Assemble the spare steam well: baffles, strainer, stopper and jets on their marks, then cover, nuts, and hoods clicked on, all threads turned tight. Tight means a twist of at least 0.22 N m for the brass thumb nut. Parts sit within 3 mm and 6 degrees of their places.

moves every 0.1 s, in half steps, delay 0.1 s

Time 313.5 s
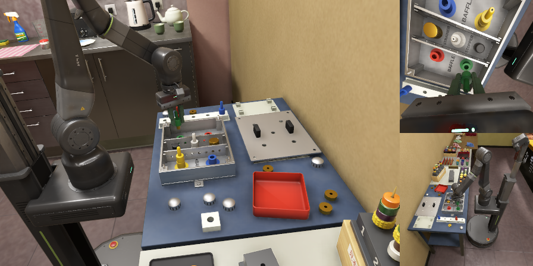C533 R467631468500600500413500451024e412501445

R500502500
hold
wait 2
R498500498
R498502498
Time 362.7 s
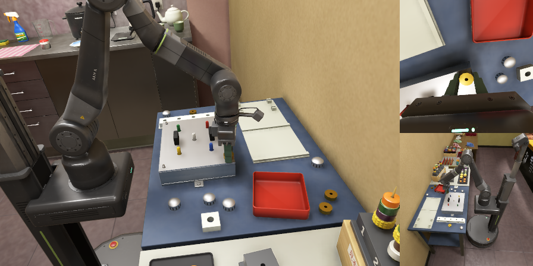C533 R510636421500600500486500401032e446512433

hold
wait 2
R498500502500546500500
R498500500500594500500
R498500502500612500500
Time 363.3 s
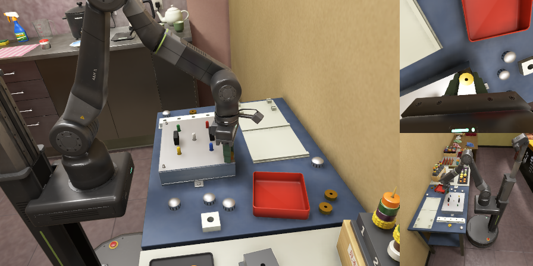C533 R510636421500600500464500407032e446512433

R498500502500612500500
R498500502500612500500
R498500502500612500500
R498500502500612500500
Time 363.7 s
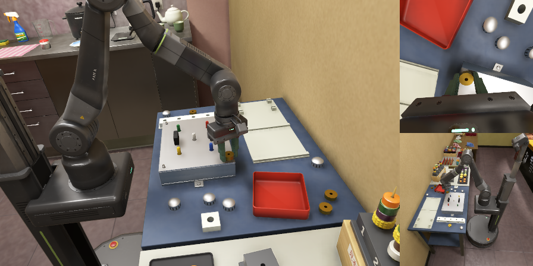C533 R510636421500600500406500465032e445512433

R498498502500612500500
R498498502500612500500
R500498502500612500500
R500498502500612500500
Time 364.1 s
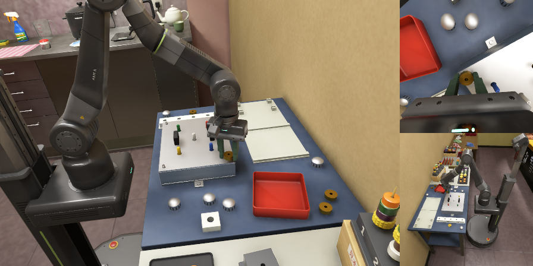C533 R509636421500600500411500545032e445512433

R500498502500612500500
R500498502500612500500
R500498500500614500500
R500498500500614500500
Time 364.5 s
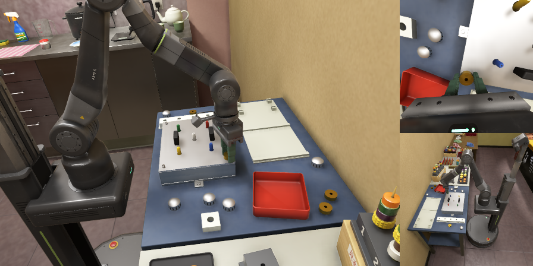C533 R509636421500600500474500596032e445512433

R500498500500612500500
R500498500500612500500
R500498500500612500500
R500498500500612500500
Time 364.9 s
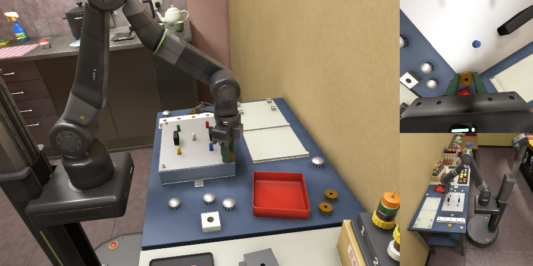C533 R509637421500600500554500584032e445512433

R500498500500612500500
R500498500500612500500
R500498500500612500500
R498498500500612500500
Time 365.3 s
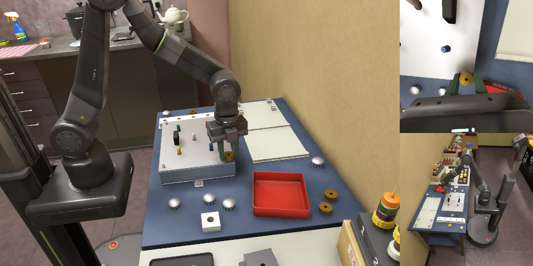C533 R509637421500600500596500527032e445512433

R498498500500614500500
R498498500500614500500
R498498500500612500500
R498498500500612500500
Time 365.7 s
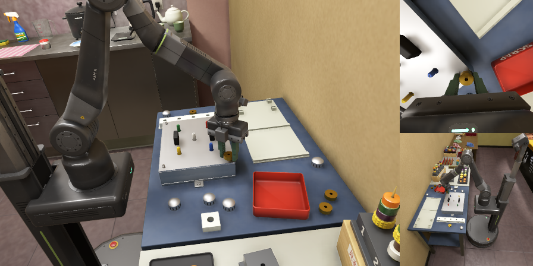C533 R510637421500600500578500437032e446512433

R498498500500604500510
R498498500500568500509
R498498500500528500500
hold
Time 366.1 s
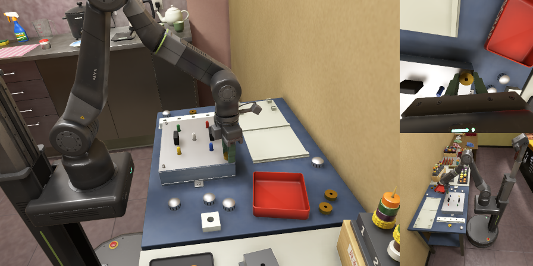C533 R510637421500600500528500404032e446512433

hold
hold
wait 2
R496498499500454500500
R496498499500408500500
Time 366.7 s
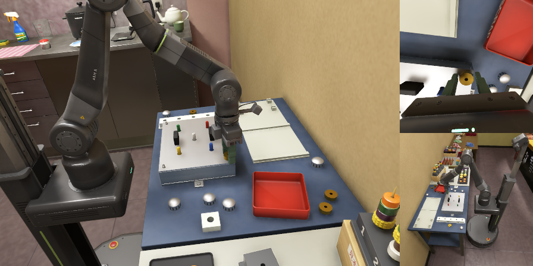C533 R510637421500600500527500404041e446512433

R498498500500390500500
R498498500500388500500
R498500500500388500500
R498500502502388500500
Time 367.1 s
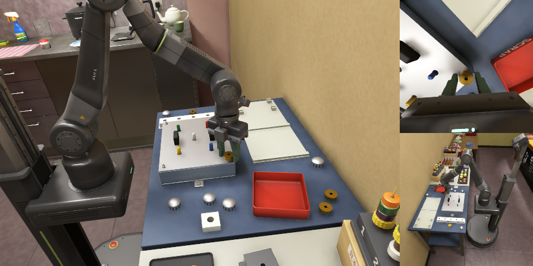C533 R510636421500600500579500439041e446512433

R498498502502388500500
R498498500500388500500
R498498500500388500500
R498500500500388500500
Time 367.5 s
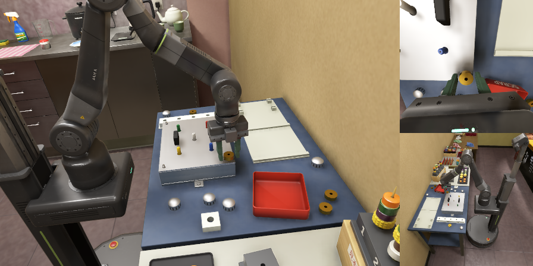C533 R510636421500600500596500528041e446512433

R498500500500388500500
R498498500500388500500
R498498500500388500500
R498498500500388500500
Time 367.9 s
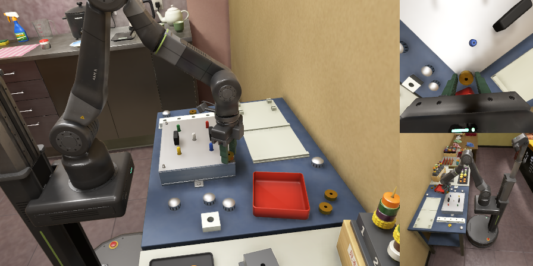C533 R510637421500600500544501590041e446512433

R498500500500388500500
R498498500500388500500
R498498500500388500500
R498498500500388500500
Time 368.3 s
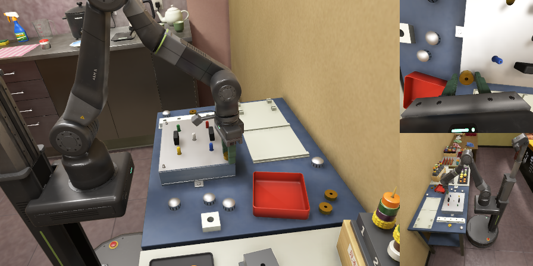C533 R510637421500600500463500593041e446512433

R498500502500388500500
R498500502500388500500
R498498500500388500500
R498498500500388500500
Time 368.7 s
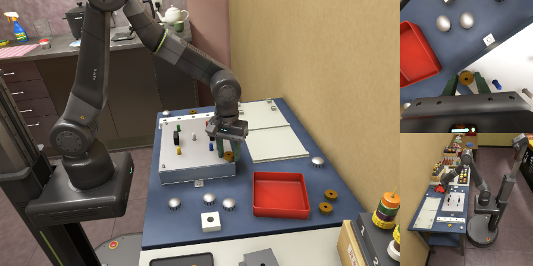C533 R510637421500600500406500535041e446512433

R498498500500388500500
R498500500500388500500
R498500500500388500500
R498498500502388500500
